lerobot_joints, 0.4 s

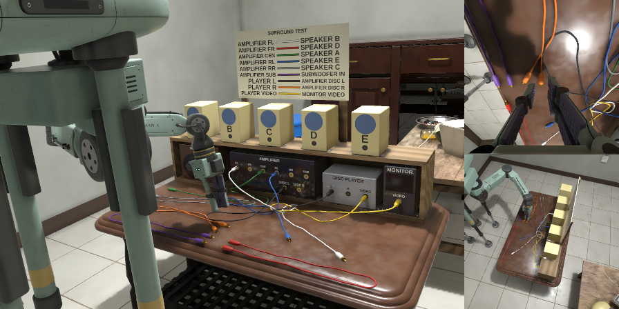R joints -69 90 97 121 -96 -76 52, 626 13 71, -4 -22 -98, 98 -21 0, 23. Torso joints 393. Base. Camera -380 -588 562, 85 45 -28, 45 -89 -8
{"j1.pos": -69.2, "j2.pos": 90.1, "j3.pos": 97.2, "j4.pos": 120.6, "j5.pos": -96.4, "j6.pos": -75.7, "j7.pos": 52.4, "grip.pos": 19, "t1.pos": 393.4, "forward.pos": 0.0, "left.pos": 0.0, "turn_left.pos": 0.0}

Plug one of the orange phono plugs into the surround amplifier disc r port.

{"j1.pos": -66.8, "j2.pos": 86.7, "j3.pos": 101.8, "j4.pos": 121.5, "j5.pos": -90.5, "j6.pos": -73.0, "j7.pos": 49.0, "grip.pos": 19, "t1.pos": 393.4, "forward.pos": -0.1, "left.pos": 0.0, "turn_left.pos": 0.0}
